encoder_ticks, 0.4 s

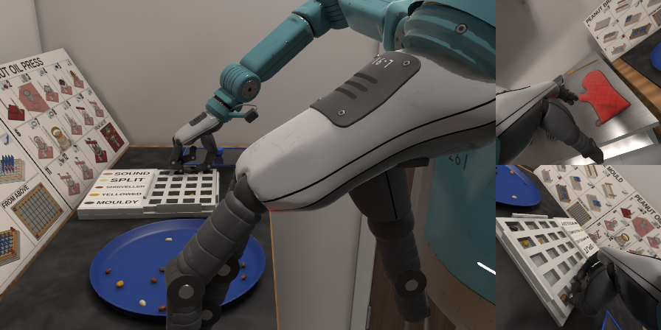R joints 0 104 -26 107 74 -15 26, 445 -486 31, 5 0 -100, 99 9 5, 1, tips 18 35 106, 19 57 108, 7 44 65. L joints 78 56 -41 132 66 -106 60, 446 244 237, 0 0 -100, -100 0 0, 96, tips 15 12 123, 21 -106 124, 4 -106 125. Torso joints 280. Base. Camera 517 422 391, -20 -92 -35, -98 21 0
2053,3230,1752,3267,2894,1879,2341,1,18,35,106,19,57,108,7,44,65,2934,2683,1581,3553,2800,841,2728,96,15,12,123,21,-106,124,4,-106,125,280,0,0,2048

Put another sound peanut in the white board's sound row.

2056,3246,1748,3273,2910,1884,2338,5,18,32,106,19,59,108,7,44,64,2933,2684,1581,3553,2800,842,2728,96,15,12,123,21,-106,124,4,-106,125,280,0,0,2048
